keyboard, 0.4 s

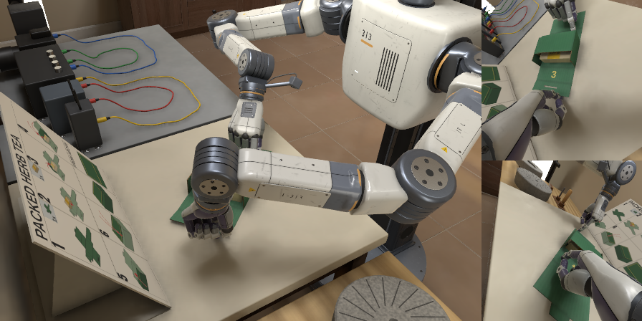R 31 657 830, -1 100 -7, -21 -7 -98, 0, tips 33 78 94, 29 110 121, 5 40 64, -10 37 59, -22 38 55. L -32 626 511, 15 93 -34, 39 -38 -84, 0, tips 33 -79 95, 27 -108 122, 6 -40 64, -10 -38 59, -22 -37 54. Base. Camera 1462, 0 63 78, 100 -1 0

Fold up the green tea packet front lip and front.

R> index 0 -1 0 L> d3 r12 w8 index 1 -1 0
